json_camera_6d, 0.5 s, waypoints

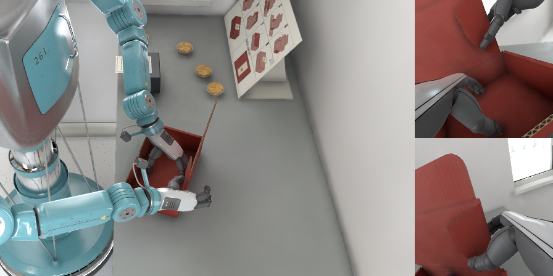R -35 123 1233, 31 -26 91, 90 40 -19, 55, tips 16 10 125, 21 80 125, 4 80 125. L -119 102 1371, -16 79 59, -95 -28 11, 81, tips 19 -2 125, 21 -95 126, 7 -101 124. Base. Camera 1956, 11 -60 -79
{"right": {"position": [-0.035, 0.123, 1.233], "rotation": [0.319, -0.876, -0.361, 0.896, 0.403, -0.186], "gripper": 0.055, "thumb": [0.016, 0.010, 0.125], "index": [0.021, 0.080, 0.125], "middle": [0.004, 0.080, 0.125]}, "left": {"position": [-0.119, 0.102, 1.371], "rotation": [-0.253, 0.547, -0.798, -0.954, -0.279, 0.111], "gripper": 0.081, "thumb": [0.019, -0.002, 0.125], "index": [0.021, -0.095, 0.126], "middle": [0.007, -0.101, 0.124]}, "base": [0.000, 0.000, 0.000]}

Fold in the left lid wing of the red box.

{"right": {"position": [-0.119, 0.156, 1.191], "rotation": [0.322, -0.876, -0.360, 0.895, 0.406, -0.187], "gripper": 0.051, "thumb": [0.016, 0.015, 0.125], "index": [0.021, 0.080, 0.125], "middle": [0.004, 0.080, 0.125]}, "left": {"position": [-0.125, 0.107, 1.388], "rotation": [-0.244, 0.561, -0.791, -0.952, -0.293, 0.086], "gripper": 0.083, "thumb": [0.015, 0.001, 0.125], "index": [0.021, -0.095, 0.126], "middle": [0.004, -0.097, 0.125]}, "base": [0.000, 0.000, -0.001]}
